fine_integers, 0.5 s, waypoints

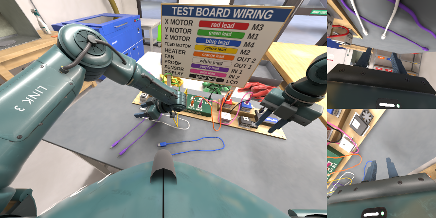R 332 -354 142, -4 3 -100, -77 -64 1, 28. L 475 111 65, 27 80 -53, -95 32 0, 56. Base. Head 0 47. Camera 109 0 467, 68 0 -73, 0 -100 0
33152,-35357,14236,-28277,13342,717,2811,47478,11094,6472,-12964,18010,7156,5556,0,0,0,-9,8200

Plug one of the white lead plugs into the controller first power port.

33217,-35266,14217,-28300,13363,746,2811,48042,12128,3072,-13019,18025,7263,2921,2,1,0,13,8196
